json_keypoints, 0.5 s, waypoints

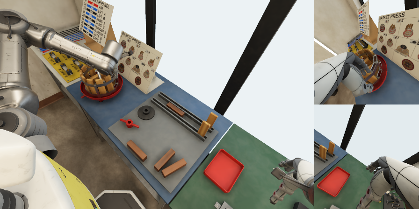R 558 -360 305, 0 0 -100, 100 0 0, 104, tips 9 -10 133, 25 112 135, 7 113 135, -11 113 131. L 527 475 222, 3 0 -100, -11 -99 -1, 34, tips 14 -25 134, 25 -75 136, 7 -75 135, -11 -45 67. Base. Camera 211 -175 782, 47 44 -77, 71 -70 3
{"right": {"points": [557.8, -359.9, 425.3, 495.7, -360.0, 305.5, 619.4, -360.0, 305.2], "thumb": [8.8, -10.0, 133.1], "index": [24.9, 112.3, 134.9], "middle": [6.5, 112.7, 135.3], "ring": [-11.4, 113.1, 131.3]}, "left": {"points": [523.6, 474.4, 341.8, 524.5, 447.7, 221.7, 530.2, 501.8, 222.0], "thumb": [14.3, -24.8, 134.0], "index": [25.4, -75.4, 135.8], "middle": [7.2, -75.5, 135.3], "ring": [-10.7, -44.5, 67.2]}, "base": [0.0, 0.0, 0.000]}

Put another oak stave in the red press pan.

{"right": {"points": [558.1, -360.4, 424.8, 496.0, -360.3, 305.0, 619.7, -360.3, 304.7]}, "left": {"points": [585.6, 281.6, 326.5, 571.5, 257.8, 206.5, 603.9, 303.0, 206.6], "thumb": [14.2, -23.8, 134.0], "index": [25.4, -76.0, 135.8], "middle": [7.2, -76.1, 135.3], "ring": [-10.7, -43.7, 70.6]}}
